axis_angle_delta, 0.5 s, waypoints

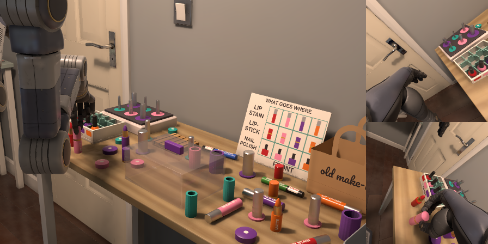R 330 70 81, 1 0 -100, 64 77 1, 19, tips 15 28 125, 24 63 126, 6 63 125, -10 40 66, -22 39 59. L 382 379 192, 0 0 -100, -100 0 0, 96, tips 15 12 123, 21 -106 124, 4 -106 125, -13 -107 122, -28 -104 102. Base. Camera -341 -1016 539, 68 65 -33, 70 -72 2

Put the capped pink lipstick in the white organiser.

right position: 0.0 0.0 2.6; gripper: 0.2; thumb: 0.1 1.0 -0.2; index: -0.1 -0.5 -0.1; middle: 0.0 -0.4 -0.2; ring: -0.1 0.0 -0.5; little: 0.1 0.1 -0.4
left position: 0.0 0.0 0.0
